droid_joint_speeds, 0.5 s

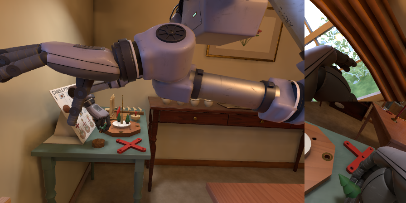R joints 34 -3 37 4 -108 -158, 429 -257 68, -4 -12 -99, -96 29 0, 23, tips 15 25 124, 22 62 126, 5 65 125, -12 43 56, -28 40 51. L joints -36 22 134 -29 -33 59, 388 333 342, 61 -1 -79, -77 -26 -59, 96, tips 15 12 123, 26 -105 124, 5 -106 125, -16 -106 122, -40 -102 103. Torso joints 679. Base. Camera 225 601 406, -6 -98 -20, -100 4 7

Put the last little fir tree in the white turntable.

[-0.14, -0.12, -0.01, -0.78, 0.03, -0.16, 0.91, 0.000, 0.000, 0.000, 0.000, 0.000, 0.000, 0.000, 0.000, 0.000, 0.000, 0.000, 0.000, 0.000, 0.000, 0.000, 0.00, 0.00, 0.00, 0.00, 0.00, 0.01, 0.00, 0.000, 0.000, 0.000, 0.000, 0.000, 0.000, 0.000, 0.000, 0.000, 0.000, 0.000, 0.000, 0.000, 0.000, 0.000, 0.000, 0.000, 0.000, 0.000]
